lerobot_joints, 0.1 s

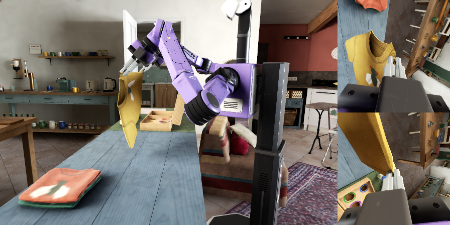R joints 102 -4 109 76 -88 -97 -10, 543 205 1193, 62 35 -71, 61 35 71, 4. L joints 141 112 90 130 -58 -134 174, 354 544 1190, 62 34 -71, 62 34 71, 4. Torso joints 735. Base. Camera -274 1187 1197, 54 -82 -19, -84 -55 0
{"right_j1.pos": 102.3, "right_j2.pos": -4.0, "right_j3.pos": 108.9, "right_j4.pos": 75.9, "right_j5.pos": -87.9, "right_j6.pos": -96.8, "right_j7.pos": -10.1, "right_grip.pos": 4, "left_j1.pos": 141.4, "left_j2.pos": 111.7, "left_j3.pos": 89.9, "left_j4.pos": 130.1, "left_j5.pos": -58.0, "left_j6.pos": -133.6, "left_j7.pos": 174.4, "left_grip.pos": 4, "t1.pos": 735.4, "forward.pos": 0.0, "left.pos": 0.0, "turn_left.pos": 0.0}

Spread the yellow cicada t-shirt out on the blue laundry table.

{"right_j1.pos": 102.2, "right_j2.pos": -3.1, "right_j3.pos": 108.8, "right_j4.pos": 75.9, "right_j5.pos": -87.9, "right_j6.pos": -96.9, "right_j7.pos": -10.1, "right_grip.pos": 4, "left_j1.pos": 141.7, "left_j2.pos": 110.3, "left_j3.pos": 88.4, "left_j4.pos": 129.5, "left_j5.pos": -59.4, "left_j6.pos": -131.6, "left_j7.pos": 173.8, "left_grip.pos": 5, "t1.pos": 735.4, "forward.pos": -1.4, "left.pos": 0.0, "turn_left.pos": 0.8}
